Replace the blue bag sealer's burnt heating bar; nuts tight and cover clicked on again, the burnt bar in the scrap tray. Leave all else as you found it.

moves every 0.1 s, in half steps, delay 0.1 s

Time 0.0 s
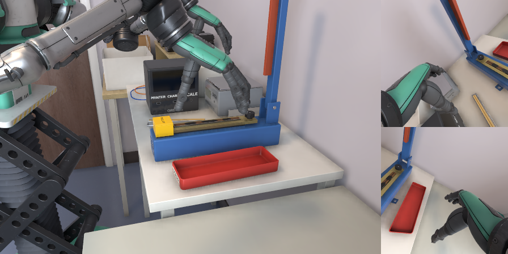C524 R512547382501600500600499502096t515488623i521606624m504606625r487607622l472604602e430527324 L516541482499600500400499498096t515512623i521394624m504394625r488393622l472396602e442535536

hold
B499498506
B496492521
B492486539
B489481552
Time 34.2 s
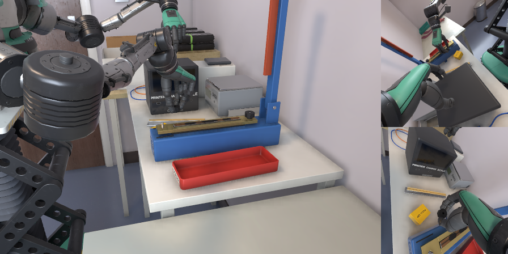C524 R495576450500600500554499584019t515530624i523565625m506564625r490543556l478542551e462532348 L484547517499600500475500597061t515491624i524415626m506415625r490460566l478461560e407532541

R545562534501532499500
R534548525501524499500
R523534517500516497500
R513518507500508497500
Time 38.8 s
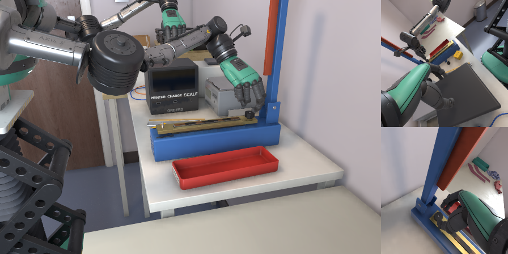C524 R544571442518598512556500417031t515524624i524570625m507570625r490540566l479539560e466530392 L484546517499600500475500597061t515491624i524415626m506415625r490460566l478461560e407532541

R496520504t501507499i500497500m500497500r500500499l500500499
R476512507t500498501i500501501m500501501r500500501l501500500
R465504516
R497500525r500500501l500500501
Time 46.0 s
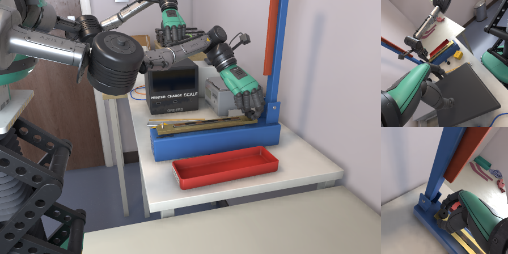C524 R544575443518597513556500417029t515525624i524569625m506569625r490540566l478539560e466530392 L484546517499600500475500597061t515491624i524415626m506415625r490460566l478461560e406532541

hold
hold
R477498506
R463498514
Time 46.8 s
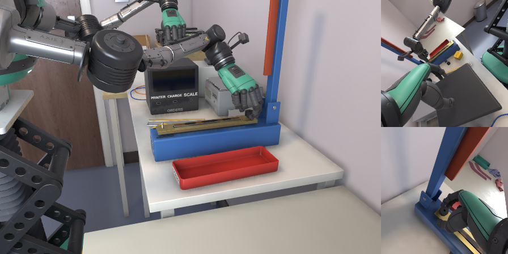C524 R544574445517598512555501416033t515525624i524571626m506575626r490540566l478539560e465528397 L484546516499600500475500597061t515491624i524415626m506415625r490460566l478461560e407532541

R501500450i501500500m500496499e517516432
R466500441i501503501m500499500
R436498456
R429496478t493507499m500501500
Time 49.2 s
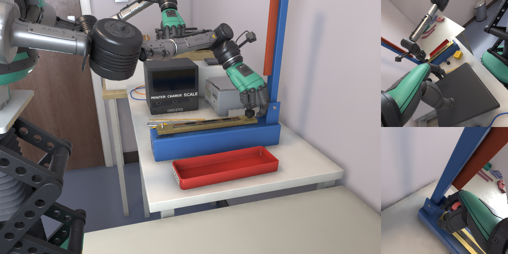C524 R548574444517598512555501417029t515524624i523567625m506570625r490540566l478539560e466525398 L484546518499600500475500597061t515491624i524415626m506415625r490460566l478461560e406532541

R438504461e505530415
R441500481
R472500517
R512500542
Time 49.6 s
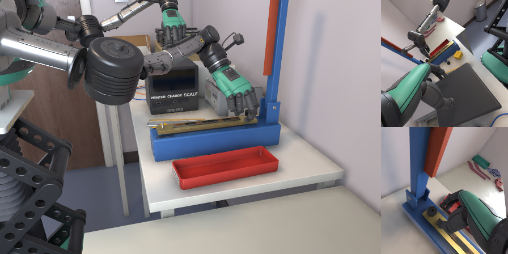C524 R536574437518598513556501417030t515524625i524570625m506569625r490540566l478539560e468531382 L484546517499600500475500597061t515491624i524415626m506415625r490460566l478461560e407532541

R544500549
R561498544
R555498527i500495500
R535498498
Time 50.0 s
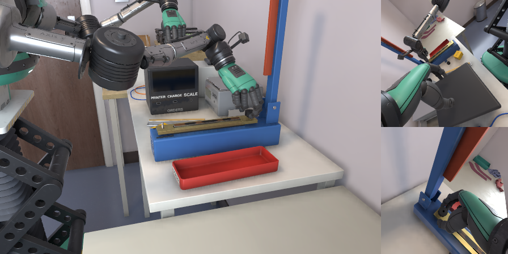C524 R545574445517598512555501417032t515524625i524571625m506572625r490540566l478539560e467527395 L484546517499600500475500597061t515491624i524415626m506415625r490460566l478461560e407532541

R507498470i500499500
R479500453i502504500
R454504449e515532400
R440502461i500501500
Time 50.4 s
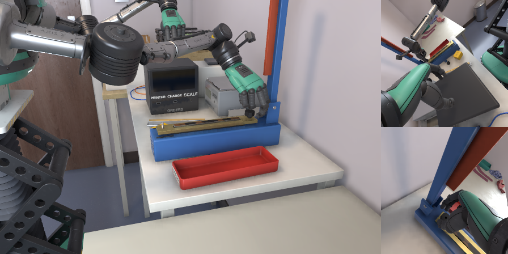C524 R546574442518598513556501417031t515523625i524568625m506569625r490540566l478539560e467527392 L484546517499600500475500597061t515491624i524415626m506415625r490460566l478461560e406532541

R441502481
R472500517
R510498544
R543498551
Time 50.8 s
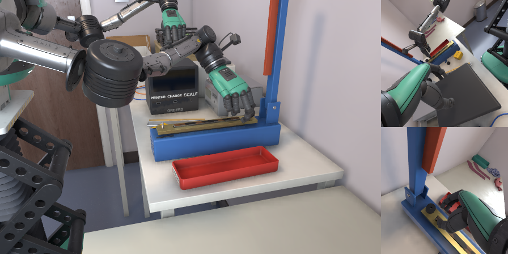C524 R537574440518598513556501417030t515524625i524569625m506569625r490540566l478539560e468530386 L484546517499600500475500597061t515491624i524415626m506415625r490460566l478461560e407532541

R561500544
R555500527
R537498500i500498500
R508498472
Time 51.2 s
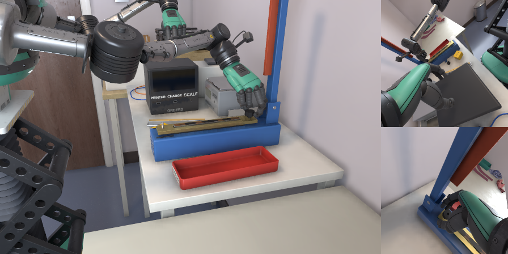C524 R547574446517598512555501417031t515524625i524570625m506570625r490540566l478539560e466525399 L484547517499600500475500597061t515491624i524415626m506415625r490460566l478461560e407532541

R479500453i502504501
R454504446e515532400
R440502458i500501500e507526414
R441500481
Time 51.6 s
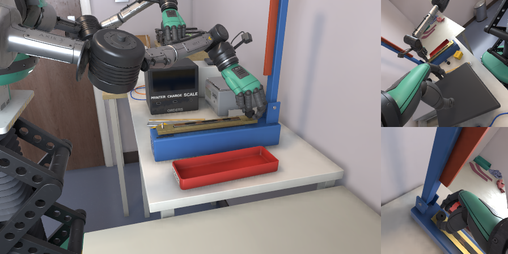C524 R544574439518598513556501417033t515521625i524569626m506569625r490540566l478539560e468529387 L484547517499600500475500597061t515491624i524415626m506415625r490460566l478461560e406532541

R470500519
R512500545
R546500551
R562500542
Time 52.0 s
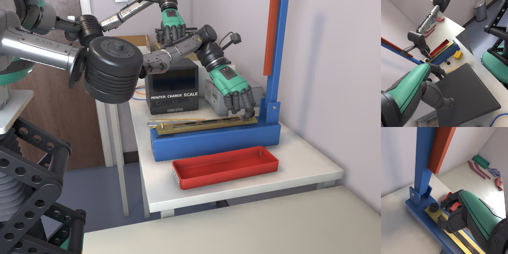C524 R538574441518598513555501417030t515524625i524569626m506569625r490540566l478539560e468530386 L484546517499600500475500597061t515491624i524415626m506415625r490460566l478461560e407532541

R554498525i500495499
R535498498
R508498472
R479500453i502504501
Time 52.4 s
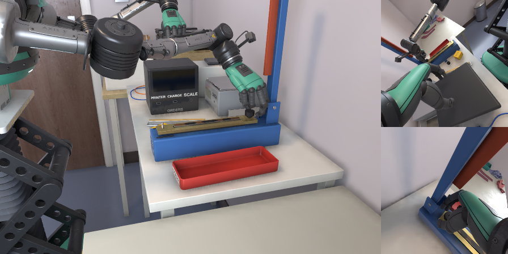C524 R548574445517598512555501417027t515524624i522564624m506569625r490540566l478539560e466525397 L484546517499600500475500597061t515491624i524415626m506415625r490460566l478461560e406532541

R453504448i501504501e516532398
R439502459i500501500
R441502481
R472500517
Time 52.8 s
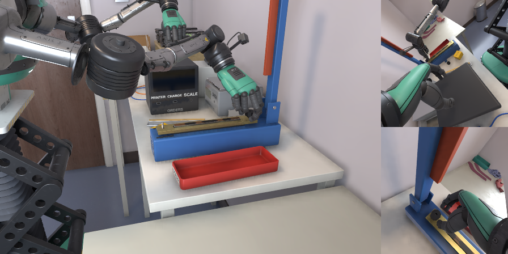C524 R539574437518598513556501417030t515524625i524569625m506569625r490540566l478539560e468531380 L484547517499600500475500597061t515491624i524415626m506415625r490460566l478461560e407532541

R512498545
R546498551
R561500544
R555500527
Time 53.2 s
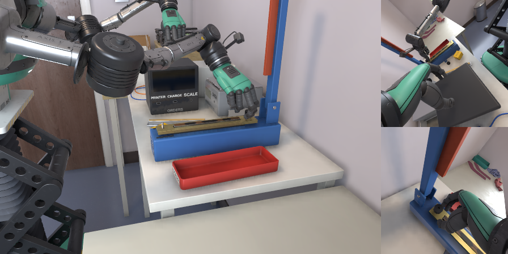C524 R541574443517598512555501417032t515524625i524573626m506569625r490540566l478539560e467529390 L484546517499600500475500597061t515491624i524415626m506415625r490460566l478461560e407532541

R535498498
R507498470
R480500452i502504501
R460504452i501503501e515530408
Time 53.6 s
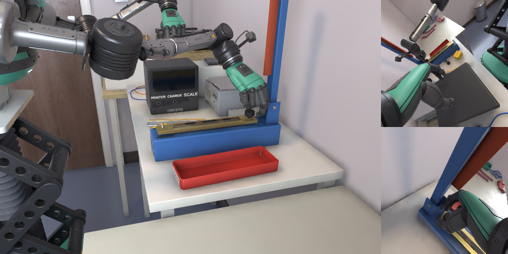C524 R548573444518598512555500417029t515524625i523567625m506569625r490540566l478539560e466525397 L484546518499600500475500597061t515491624i524415626m506415625r490460566l478461560e406532541

R473502485
R497500523
R506500531t501504499
Rt501501500
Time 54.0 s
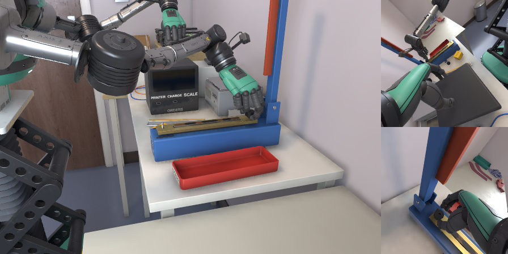C524 R544574441518598513556501417031t514524625i524570626m506569625r490540566l478539560e468528389 L484546517499600500475500597061t515491624i524415626m506415625r490460566l478461560e407532541

hold
Rt500499500
hold
hold
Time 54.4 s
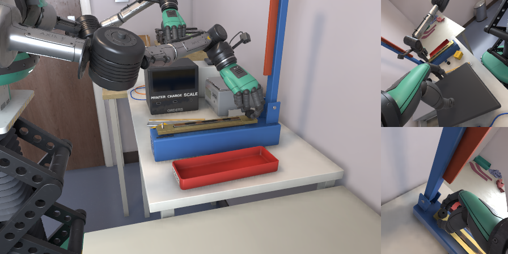C524 R544574443517598513556501417030t515525624i524570626m506569625r490540566l478539560e467528392 L484546517499600500475500597061t515491624i524415626m506415625r490460566l478461560e407532541

R499498501
hold
hold
hold
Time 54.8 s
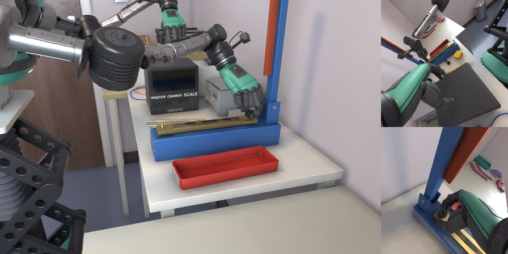C524 R544574443517598513556501417030t515524624i524570626m506569625r490540566l478539560e467528391 L484547517499600500475500597061t515491624i524415626m506415625r490460566l478461560e407532541

Rt500504500i500494499m500496500
R501498499
Rt500504500i500494500m500496500
Rt500504500i500496500m500496500
Rt500499500i500501500m500495500
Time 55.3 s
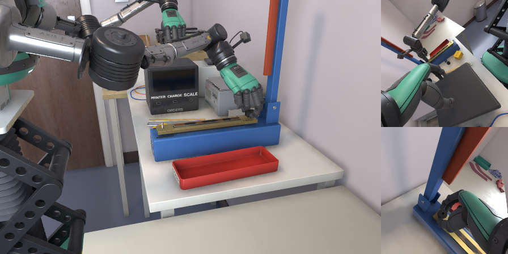C524 R544574443517598513556501417023t515527624i524565625m506566625r490540566l478539560e467527391 L484547517499600500475500597061t515491624i524415626m506415625r490460566l478461560e407532541

R499498499500498500500t500504499i499498499m500499499r500500499l500500499
R497498500500486500500t501510497i499496498m500497498r500500497l500500497
R500496500500476500500t501511497i499495499l501500497
R500492500500470500500r500500497
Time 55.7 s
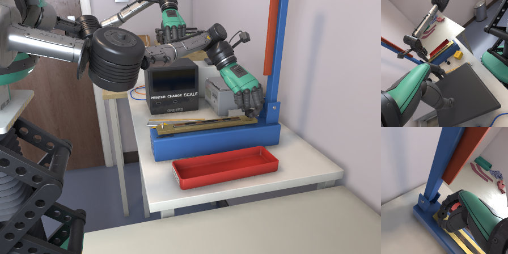C524 R544573443517598513559501419022t515528624i524564625m506565625r490540565l478539559e468528390 L484547517499600500475500597061t515491624i524415626m506415625r490460566l478461560e407532541

R499488499501468499500m500495498r500500497l501501497
R499482499501470499500r500500497
R497476497500470500500i499494498r500500497
R482476493500466500500t500509498r500500497l500500498e504494445
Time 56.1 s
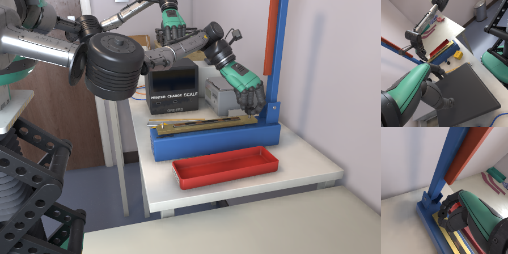C524 R544570443514598517577500436021t515529624i524564625m506565625r490540561l479540555e469529379 L484546517499600500475500597061t515491624i524415626m506415625r490460566l478461560e407532541

R463480489500462500500l500500498e501500428
R452490495500456500500t501511498r500501497l500500498e495506428
R451498507501448501500t502513497m500494498l500501498e491508438
R458506531501442501500e493506459
